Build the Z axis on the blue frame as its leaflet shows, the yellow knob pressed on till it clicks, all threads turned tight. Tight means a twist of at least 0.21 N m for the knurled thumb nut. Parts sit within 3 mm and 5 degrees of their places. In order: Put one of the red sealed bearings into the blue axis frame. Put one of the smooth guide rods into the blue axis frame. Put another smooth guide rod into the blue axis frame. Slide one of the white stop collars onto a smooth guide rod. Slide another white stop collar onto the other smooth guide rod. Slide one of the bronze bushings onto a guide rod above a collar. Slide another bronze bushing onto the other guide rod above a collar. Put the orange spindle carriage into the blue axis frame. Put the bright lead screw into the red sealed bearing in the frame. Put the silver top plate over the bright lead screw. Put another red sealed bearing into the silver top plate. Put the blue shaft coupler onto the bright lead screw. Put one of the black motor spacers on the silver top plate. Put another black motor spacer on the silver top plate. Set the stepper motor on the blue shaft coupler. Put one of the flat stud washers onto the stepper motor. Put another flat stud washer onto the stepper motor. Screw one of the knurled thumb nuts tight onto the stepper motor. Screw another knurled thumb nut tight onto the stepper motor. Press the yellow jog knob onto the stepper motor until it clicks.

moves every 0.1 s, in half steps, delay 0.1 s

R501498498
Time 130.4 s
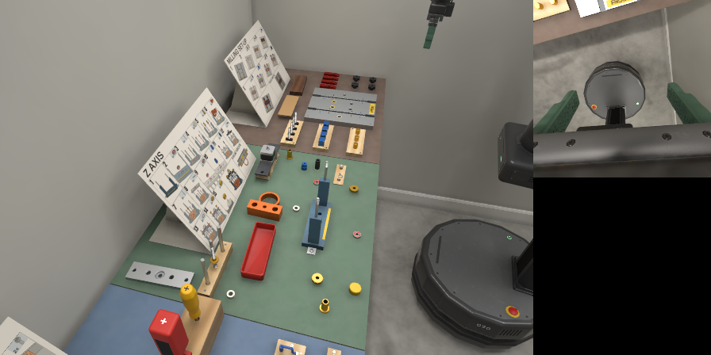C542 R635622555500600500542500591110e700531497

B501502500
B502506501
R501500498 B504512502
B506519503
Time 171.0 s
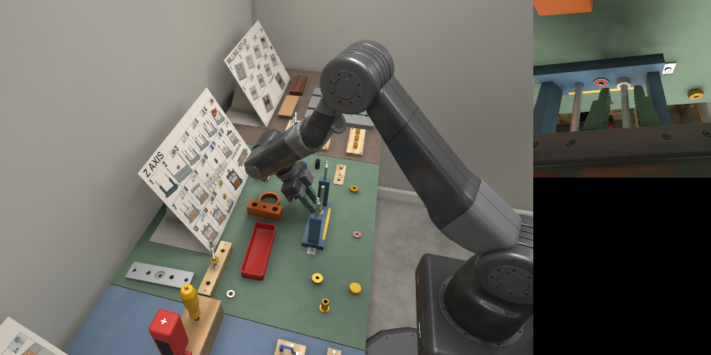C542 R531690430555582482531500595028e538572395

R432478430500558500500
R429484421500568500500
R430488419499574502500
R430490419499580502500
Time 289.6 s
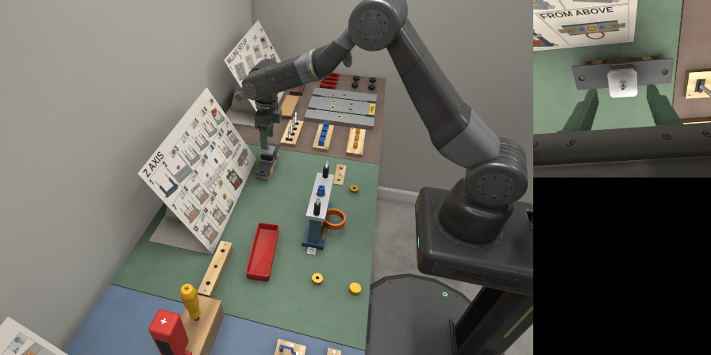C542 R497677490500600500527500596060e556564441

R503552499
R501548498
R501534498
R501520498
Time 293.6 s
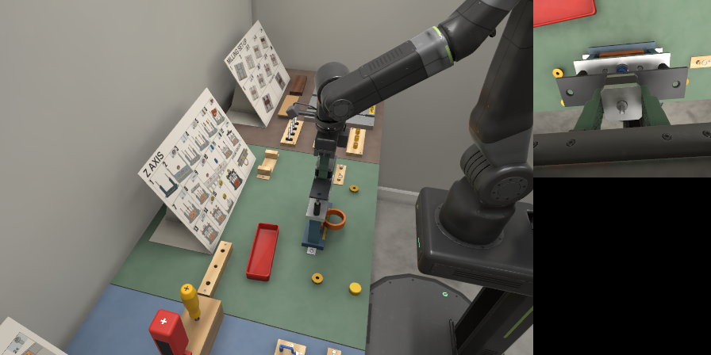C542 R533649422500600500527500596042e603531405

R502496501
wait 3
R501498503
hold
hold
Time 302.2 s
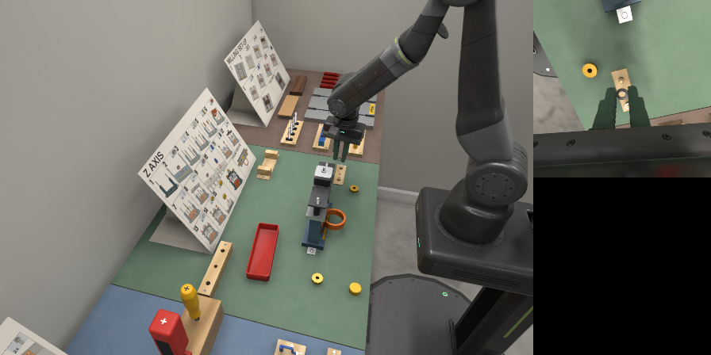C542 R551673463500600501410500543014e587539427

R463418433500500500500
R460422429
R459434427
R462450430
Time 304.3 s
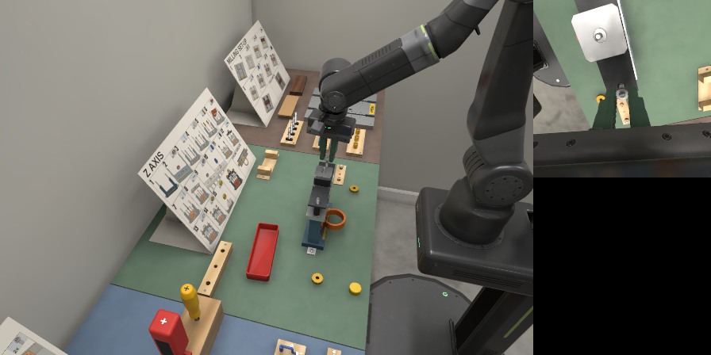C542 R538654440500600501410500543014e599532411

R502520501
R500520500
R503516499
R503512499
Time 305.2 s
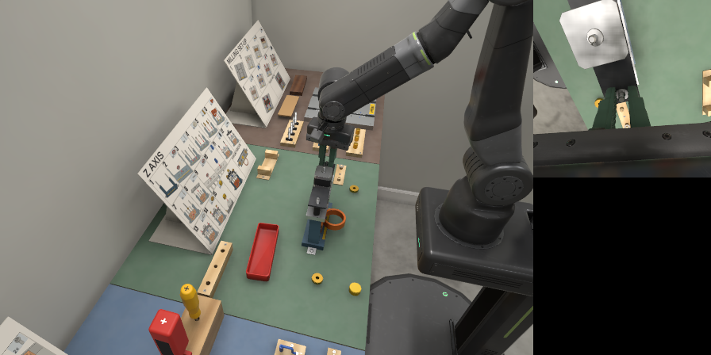C542 R538660440500600501410500543014e595534412

hold
hold
hold
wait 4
R504478502
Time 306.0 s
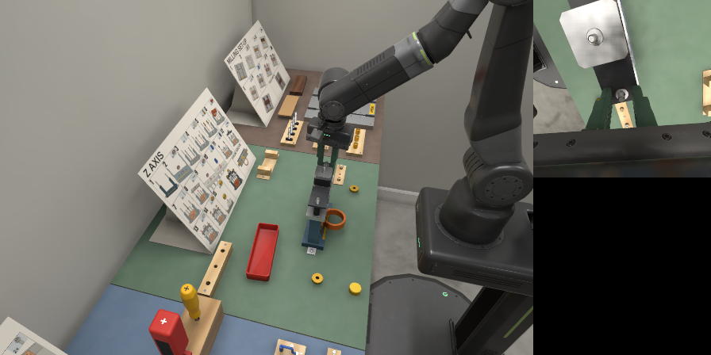C542 R538660440500600501410500543024e595534412

R506460507
R516472530
R529504555
R537534576
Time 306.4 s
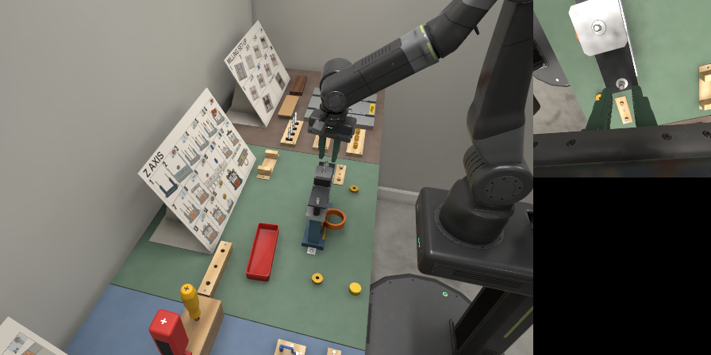C542 R539655443500600501410500543024e599532412

R541550584
R543560585
R543566585
R541570582500500500500
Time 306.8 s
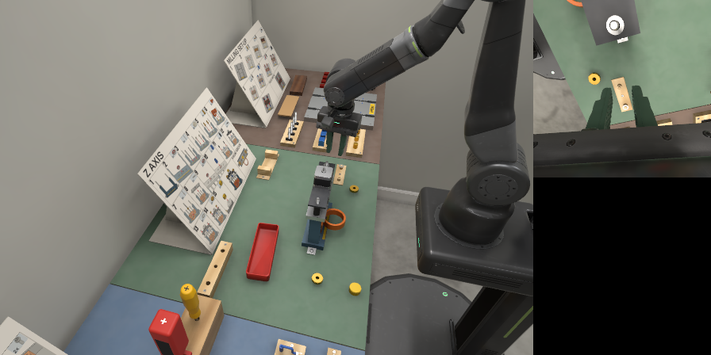C542 R547664460500600500410500543024e593535421

R540574580
R536576574
R532578568
R525568549
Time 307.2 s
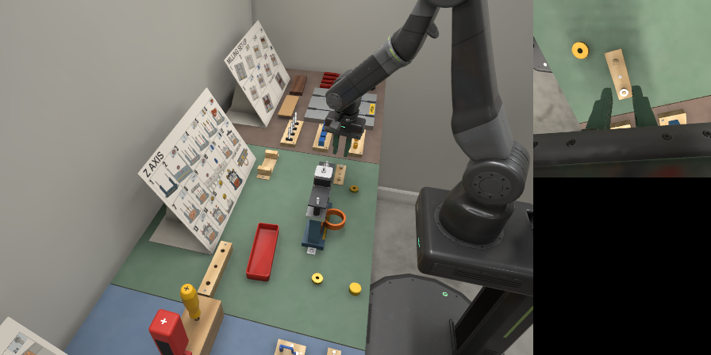C542 R556680476500600499410500543024e584543436

R516554528
R506530511
hold
hold
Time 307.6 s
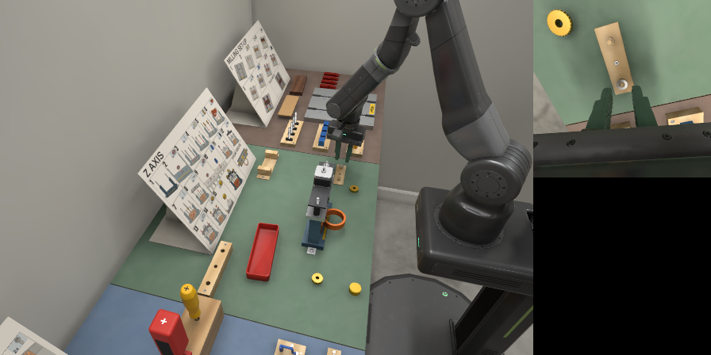C542 R559691484500600500410500543024e578550447

hold
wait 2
R503498497
hold
hold
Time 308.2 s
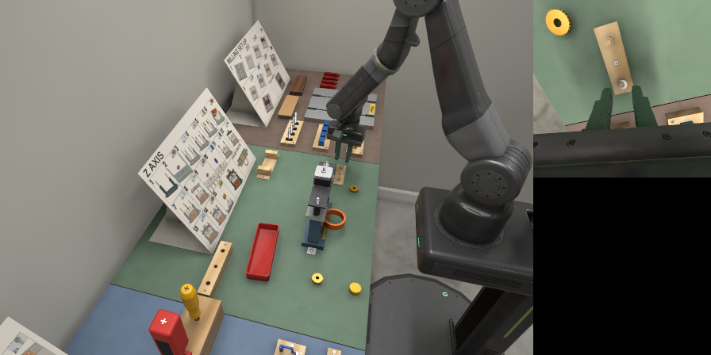C542 R559691484500600500410500543024e578550447

R501498498
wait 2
R501516498
R501532498
R501534498
R503522499
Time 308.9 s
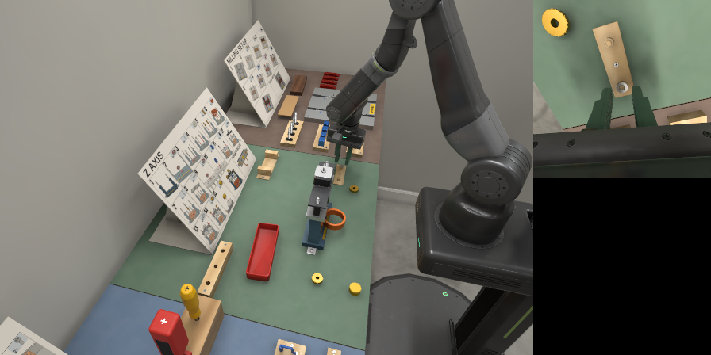C542 R559695484500600500410500543024e576552449

R503512499
R501506498
R501502498
hold
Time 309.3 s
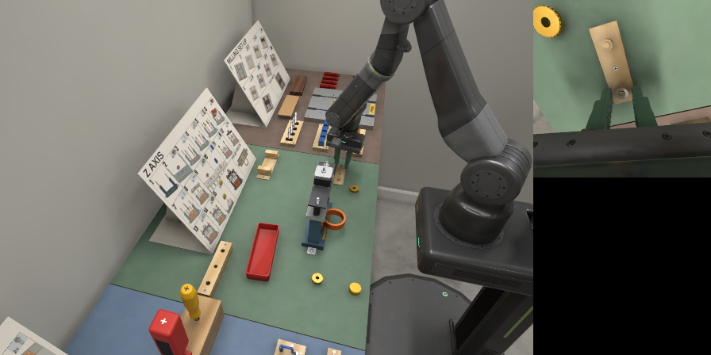C542 R559698484500600500410500543024e573554450

hold
R501500498500500500476
hold
hold
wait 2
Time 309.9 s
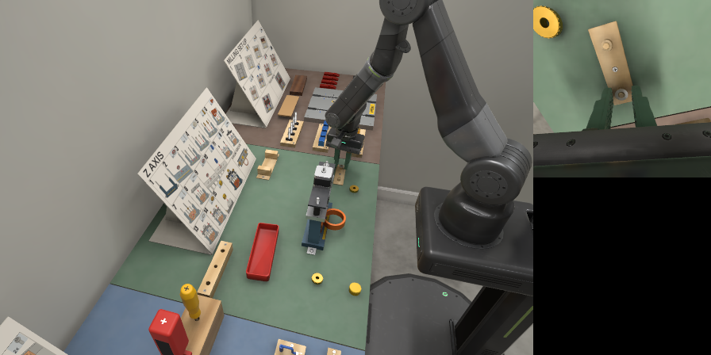C542 R559699484500600500410500543015e573555451

hold
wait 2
R502472496
R499442491
R493418471
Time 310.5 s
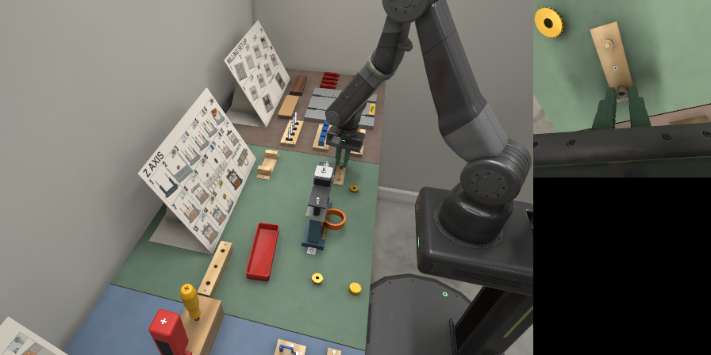C542 R559695484500600500410500543014e574553450

R483408452
R475408435
R474412428500500500500
R471418423
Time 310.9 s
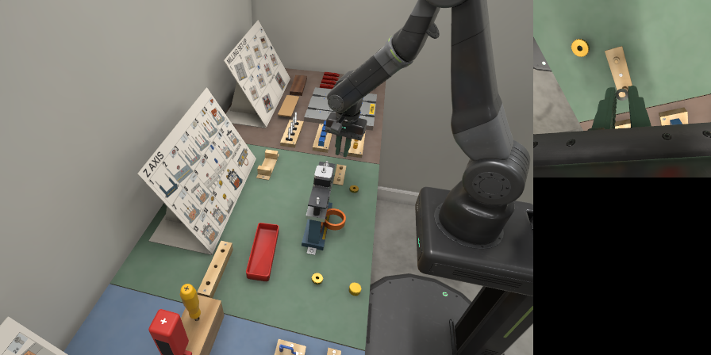C542 R555676473500600501410500543014e585542435

R470420420500500500500
R469424418
R468428415
R465432412500500500500
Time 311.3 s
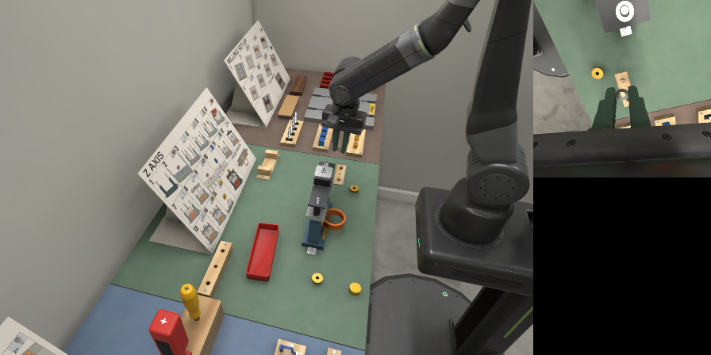C542 R549660456500600502410500543014e597534419

R466434410
R464438409
R463444407
R461452401
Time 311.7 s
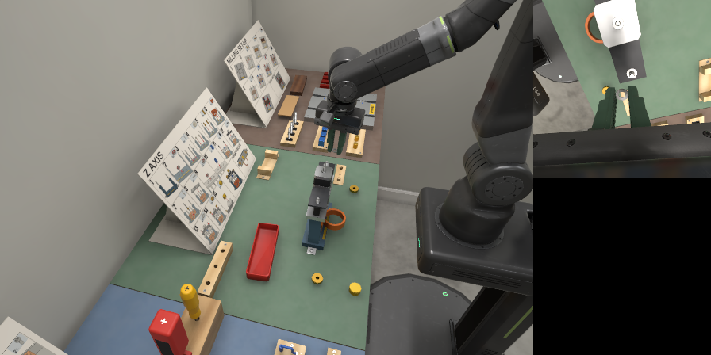C542 R541646437500600502410499543014e607530409

R460460399500500500500
R458478398
R460500399
R466534416498500499500
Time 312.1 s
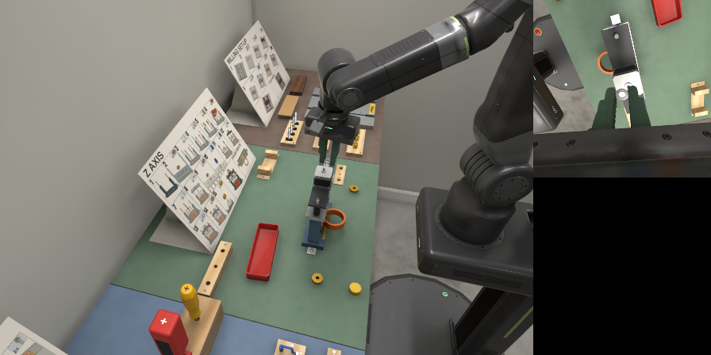C542 R533639416501600503410499543014e610530404

R475560440
R485570468
R495560487
R501534498
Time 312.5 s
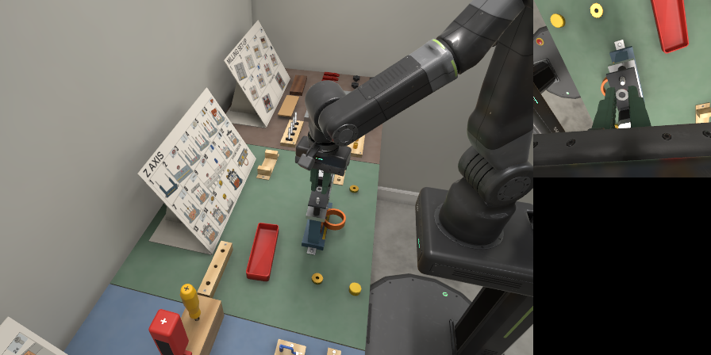C542 R528651405501600503410500543014e599532400

R502512501
hold
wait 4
R501500503
hold
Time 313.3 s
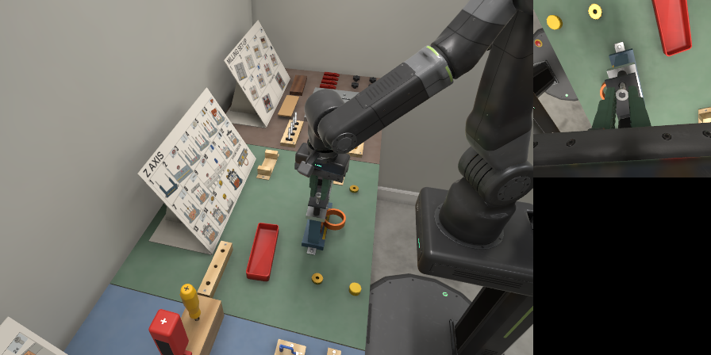C542 R528654405501600503410500544014e596533399

hold
hold
R502504501
R502510501
R502518501
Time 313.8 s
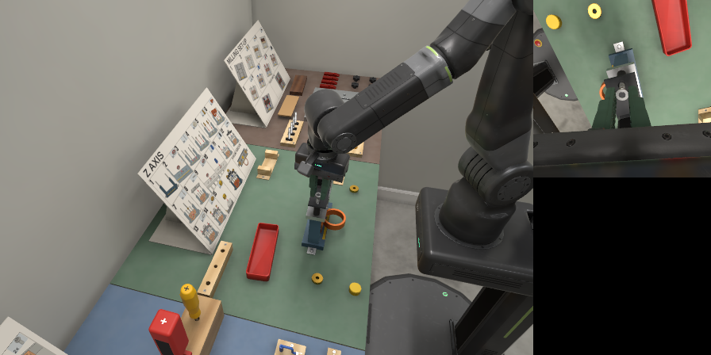C542 R528654405501600503410500544014e596533400

R502520501
R500518500
R502512501
R502508501
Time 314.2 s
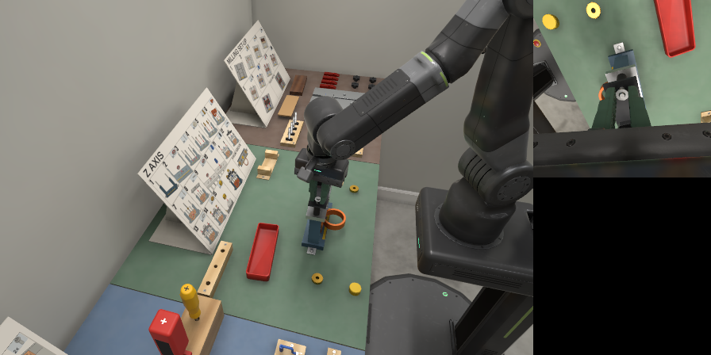C542 R528658405501600503410500544014e593534399

R502506501
hold
hold
R502500501500500500510
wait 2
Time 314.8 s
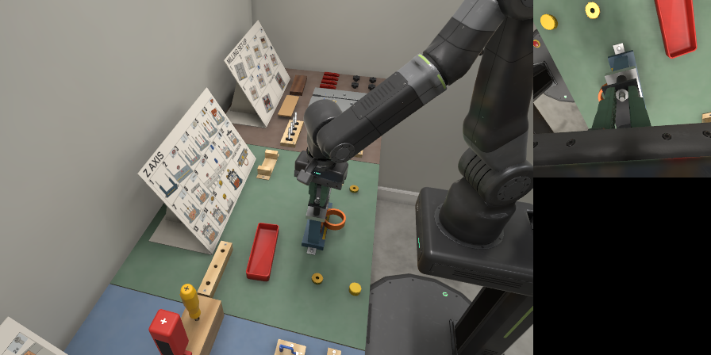C542 R528660405501600502410500544014e592535399

hold
hold
hold
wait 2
R501476498500496500519
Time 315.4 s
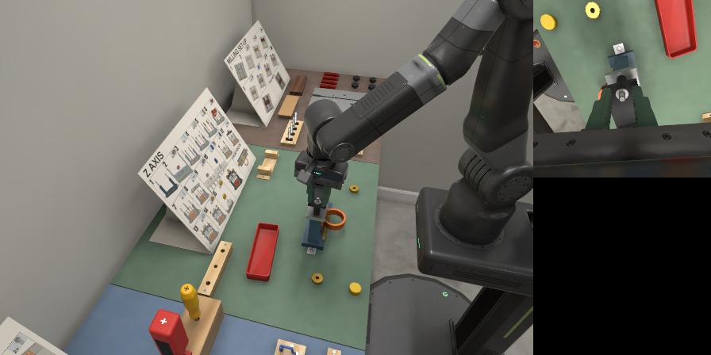C542 R528660405501600502410500544024e592535399

R502454490500488500500
R502456464500468500500
R502476438500448500500
R501510420500428500500
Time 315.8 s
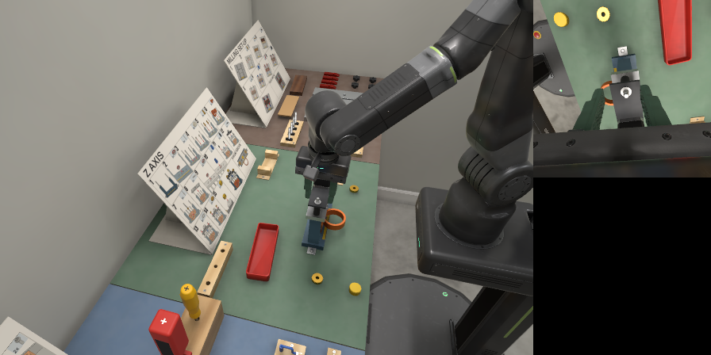C542 R528652400501600503404500528043e597533399

R502536418497416501500
R501558429498410499500
R502568444498410499500
R501578457496410498500
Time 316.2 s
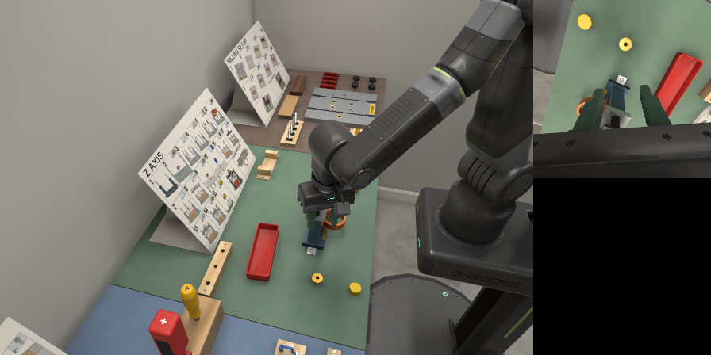C542 R528661384500600503405501467043e593535392

R501584466496410498500
R501592477498410499500
R502594484498414499500
R501584492497432501500
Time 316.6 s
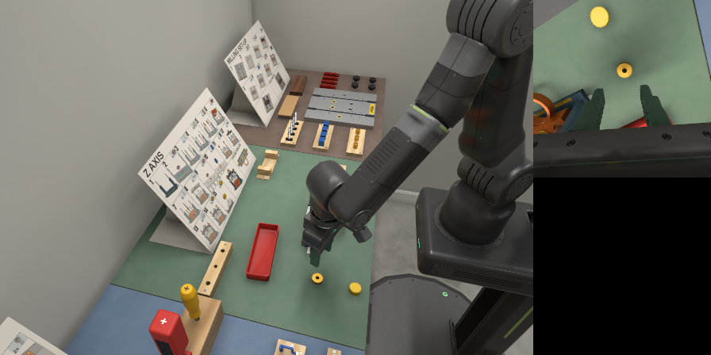C542 R528680377500600501445501416043e580542383

R502566496497452501500
R503536499500474500500
R502510501
hold
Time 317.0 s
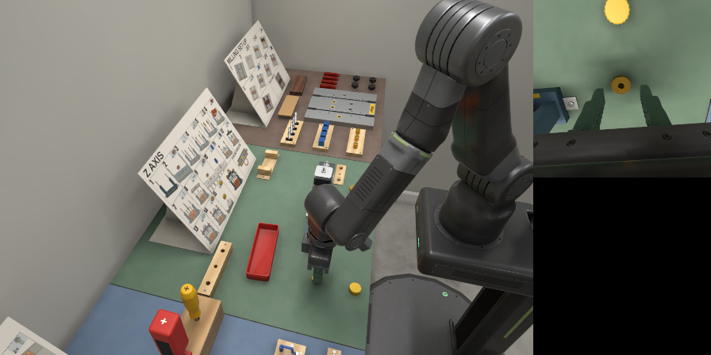C542 R528692376500600501473501404043e569550378

hold
hold
hold
R501510503
R500522504
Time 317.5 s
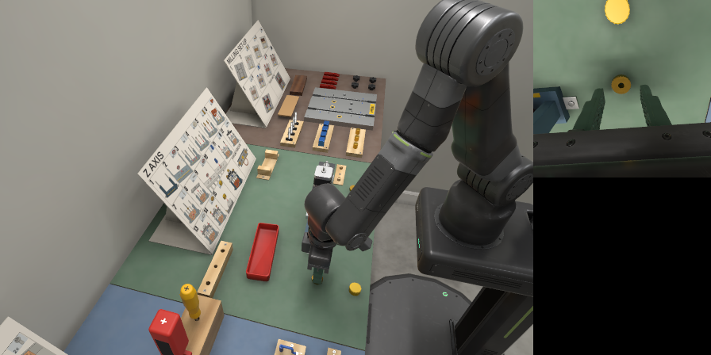C542 R528692376500600500473500404043e569550378

R498534504
R498538504
R501532503
R502518501
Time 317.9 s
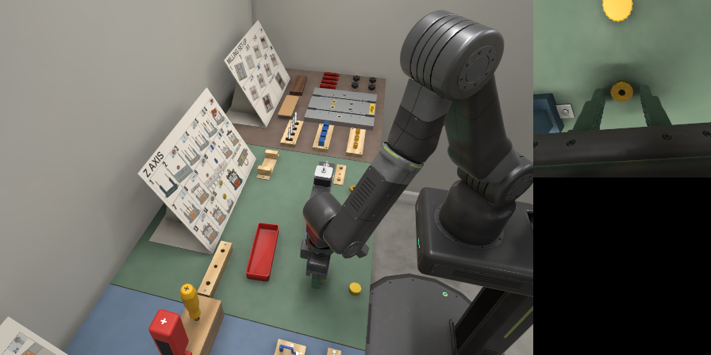C542 R527699377500600500473501404043e564554376

R502506501
hold
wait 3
R504498502
hold
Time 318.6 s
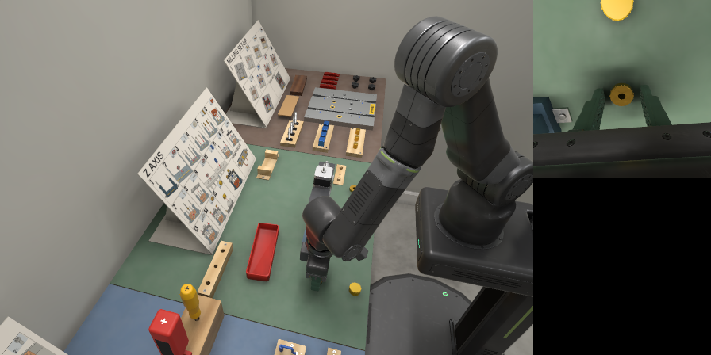C542 R527701377500600500473500404043e562556375

hold
hold
R501498503499500502460
R501498503499500502460
R502498501500500500460
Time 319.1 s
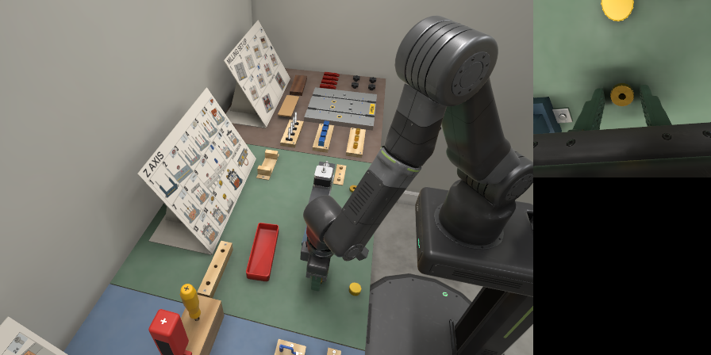C542 R528700377499600500473500404043e562556375

hold
hold
R501500503500500500473
hold
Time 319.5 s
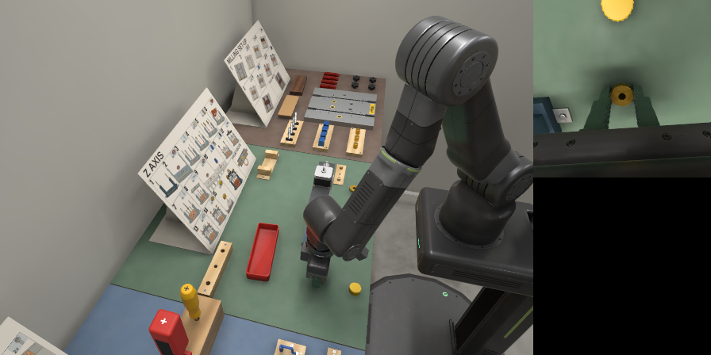C542 R528700377500600500473500404027e562556375

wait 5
R504474502
R503444503500498500500
R503414508500494500500
R502398512500490500500
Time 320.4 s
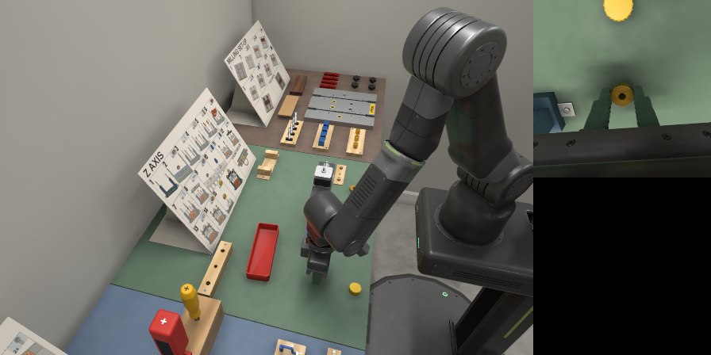C542 R528695377500600500473500404027e566552377

R502392520500488500500
R503394529500488500500
R502396538500488500500
R502400548500488500500
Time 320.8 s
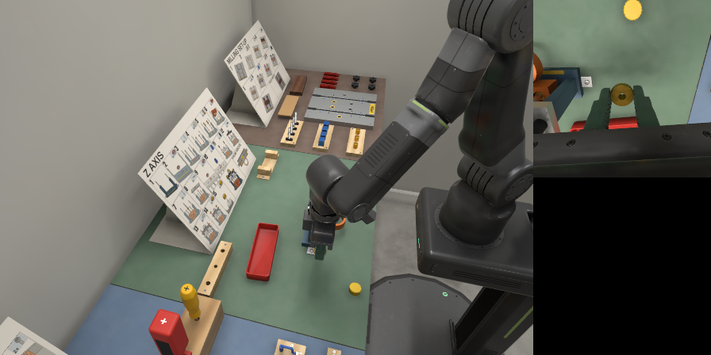C542 R528673381499600500481500402027e583540386

R502408562501488498500
R503418571501488498500
R500438578500490500500
R502464579500492500500
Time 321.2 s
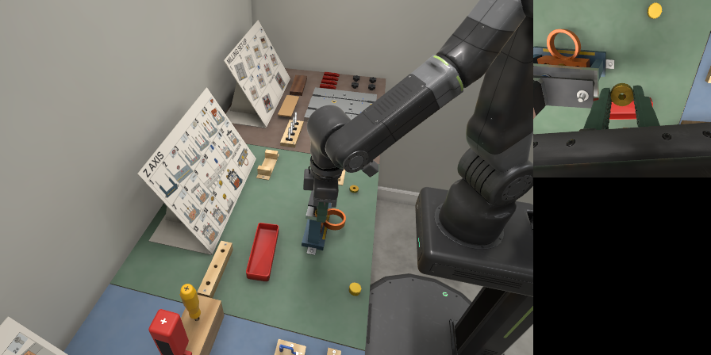C542 R528653393500600500490500401027e597533396

R500496556500494500500
R501520529
R501520509
R501508503
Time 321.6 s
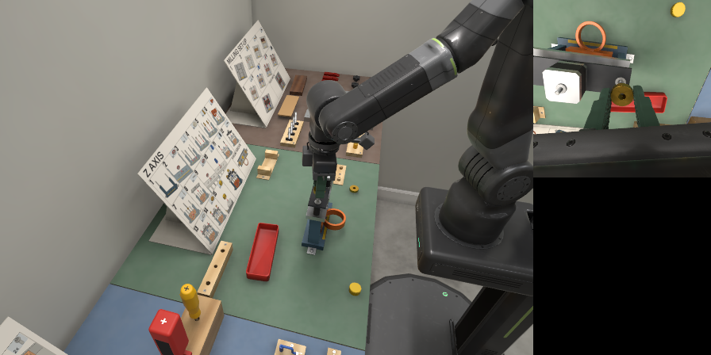C542 R528651405500600499494499400027e599532401

hold
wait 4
R501500498
hold
hold
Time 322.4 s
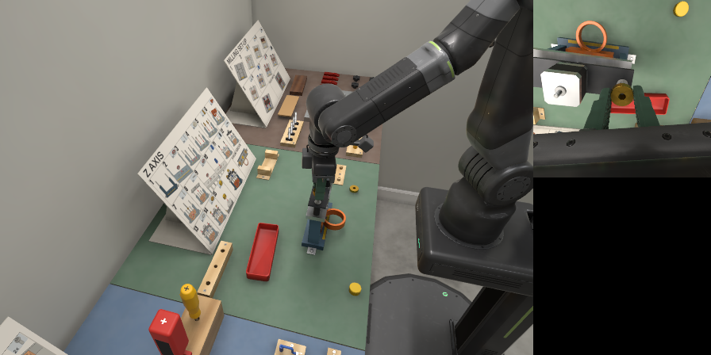C542 R528652405500600500494500400027e598533400

hold
R502504501
R502510501
R502514501
R500514500
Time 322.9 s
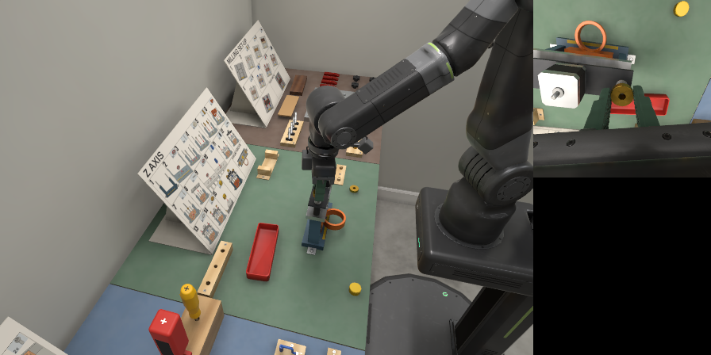C542 R528653405500600500494500400027e597533400

R500514500
R502512501
R502506501
hold
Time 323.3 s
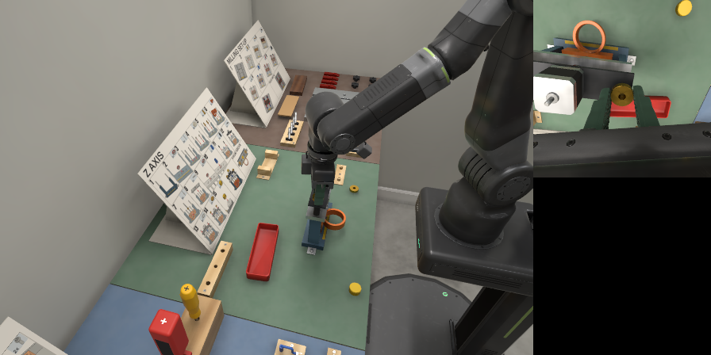C542 R528656405500600500494500400027e595534400

hold
R502500501500550500500
R502500501500600500500
R502500501500620500500
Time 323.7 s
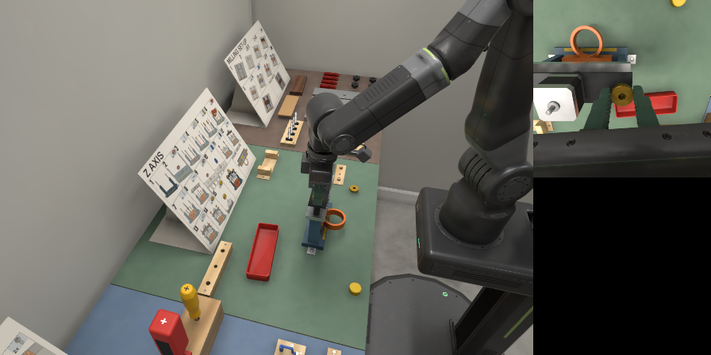C542 R528657405500600500470500404027e595534400

R502500501500620500500
R502500501500622500500
R502500501500622500500
R502500501500622500500
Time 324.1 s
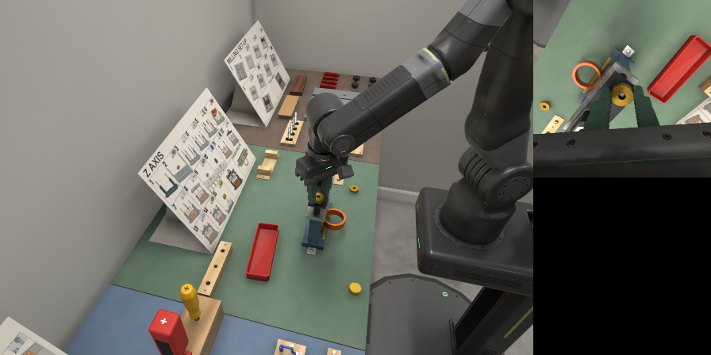C542 R528657405500600500407500463027e595534400

R502500501500622500500
R502500501500622500500
R502500501500622500500
R502500501500624500500
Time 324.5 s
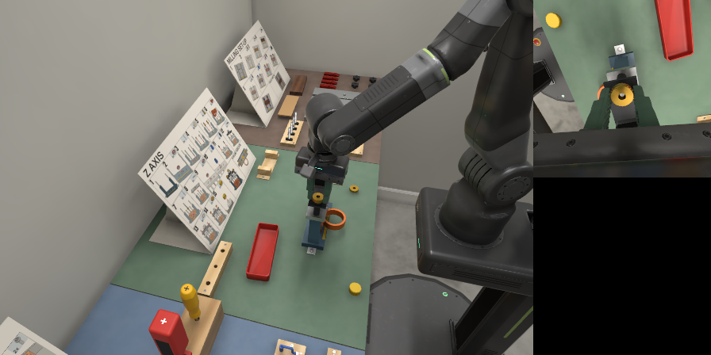C542 R528657405500600500413500549027e594534400

R502500501500624500500
R500500500499622502500
R500500500499622502500
R500500500500622500500
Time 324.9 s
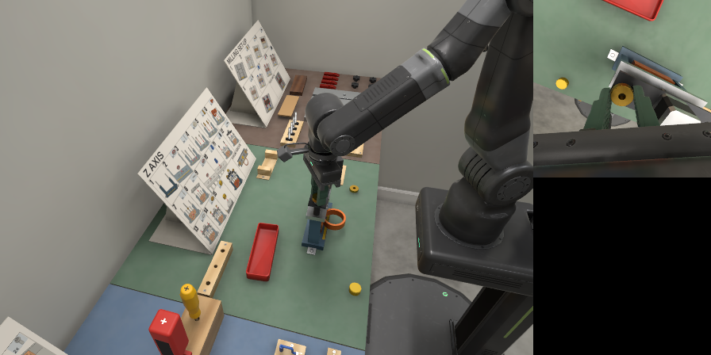C542 R528657405500600500485500599027e594534400

R502500501500622500500
R502500501499622502500
R502500501499622502500
R502500501500622500500
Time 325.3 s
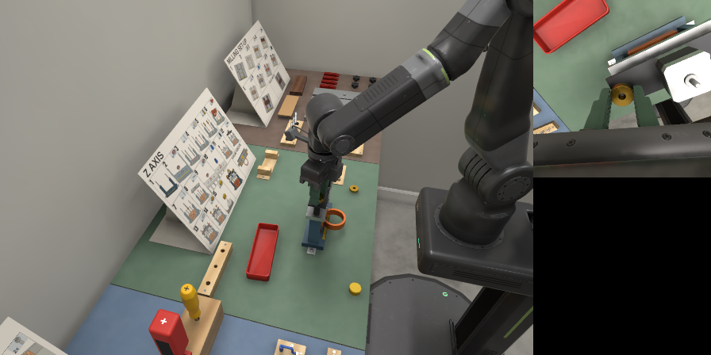C542 R528657405500600500568500574027e594534400

R502500501500622500500
R502500501499622502500
R502502501499622502500
R502500501500624500500
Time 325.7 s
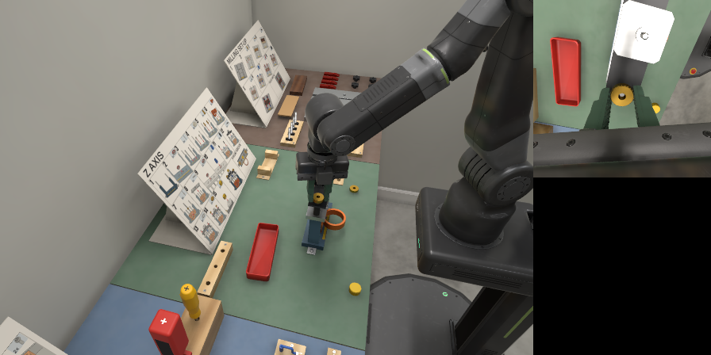C542 R528657405500600500600500493027e594534400

R502500501500624500500
R502502501499622502500
R502500501500614500500
R502500501500572500500
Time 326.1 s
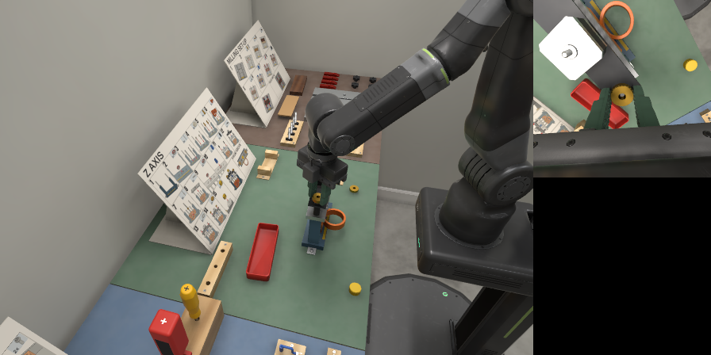C542 R528657405500600500557500418027e594534400

R502500501500528500500
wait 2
R502502501500498500510
R502502501500500500508
R502502501500500500500
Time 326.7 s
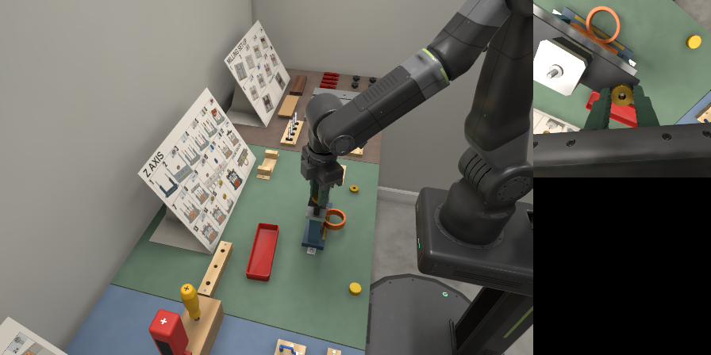C542 R528657405500600500538500407027e594534400

hold
hold
hold
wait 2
R500498500500450500500
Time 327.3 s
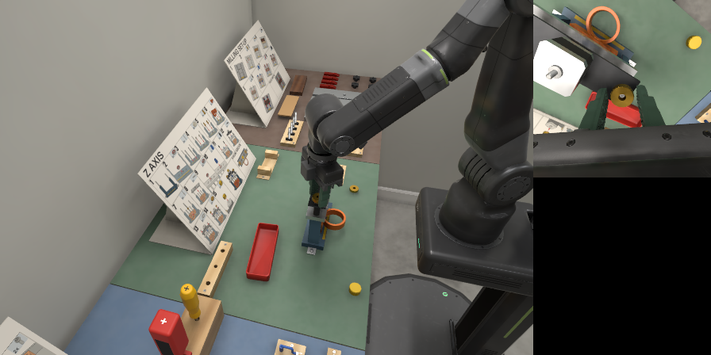C542 R528657405500600500538500407035e594534400

R500498500500400500500
R502498501500380500500
R502498501500378500500
R502500501500378500500
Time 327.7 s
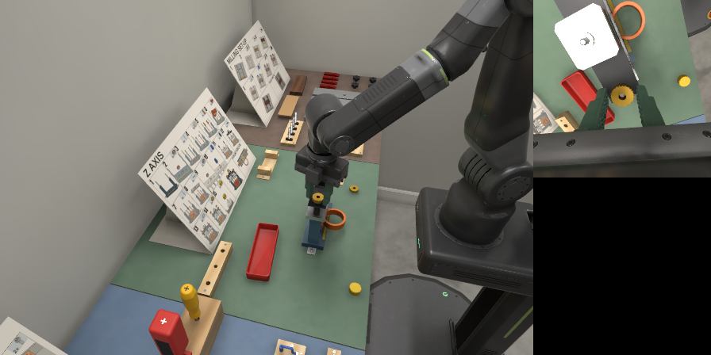C542 R528657405500600500588500452035e594534400

R502500501500378500500
R502500501500378500500
R502498501500378500500
R502498501500378500500
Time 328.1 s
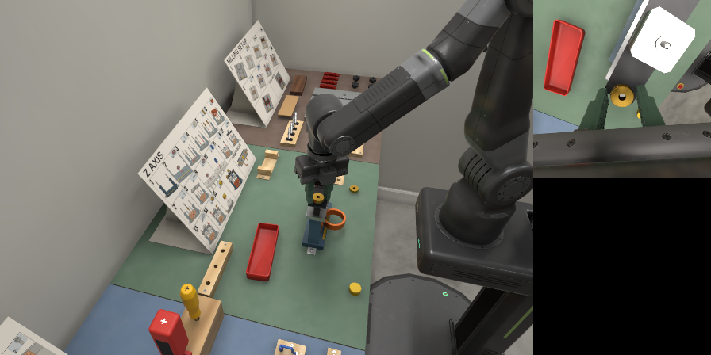C542 R528657405500600500592500539035e594534400

R502500501500378500500
R502500501500378500500
R502500501500378500500
R500498500500378500500
